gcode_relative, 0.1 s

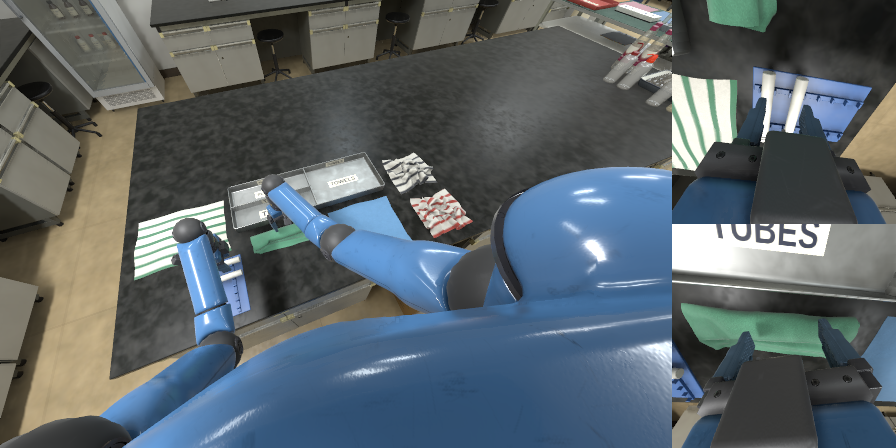R 615 -11 841, 0 0 -100, 25 -97 0, 93. L 511 236 872, 0 0 -100, -100 1 0, 49. Base. Head -21 59. Camera 94 -24 1625, 48 -19 -86, -36 -93 0

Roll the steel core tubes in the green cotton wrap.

T1 G91 G1 X1.1 Y1.4 Z-2.2 A0.0 B0.0 C-2.2 S92.8
T2 G91 G1 X-3.6 Y3.8 Z-0.1
